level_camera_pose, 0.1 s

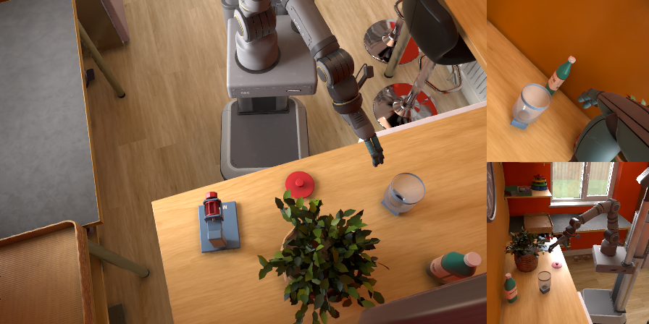R 225 881 435, 17 99 2, 38 -5 -92, 81, tips 13 -31 89, 18 110 89, 3 110 91. Camera 1124, -7 91 40, 100 8 0
R556720359517599502538495408081t500500500i500500500m500500500

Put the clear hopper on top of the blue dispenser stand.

R573727350510600501543497410081
